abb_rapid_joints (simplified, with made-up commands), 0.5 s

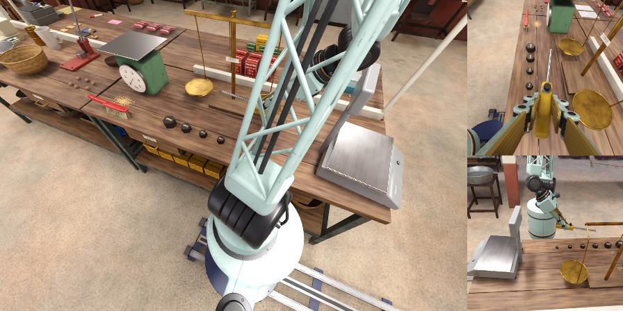R joints 106 16 145 63 43 27, 118 -437 272, 61 -12 -79, -18 -98 1, 27. Torso joints 150. Base. Camera 8 144 748, 22 -52 -82, -92 -39 0
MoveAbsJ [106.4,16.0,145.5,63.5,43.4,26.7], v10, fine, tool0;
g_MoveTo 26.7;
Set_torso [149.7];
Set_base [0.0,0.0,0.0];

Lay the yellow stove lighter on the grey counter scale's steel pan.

MoveAbsJ [120.1,6.6,144.9,48.5,50.4,37.7], v300, fine, tool0;
g_MoveTo 1.2;
Set_base [-0.1,0.0,0.0];
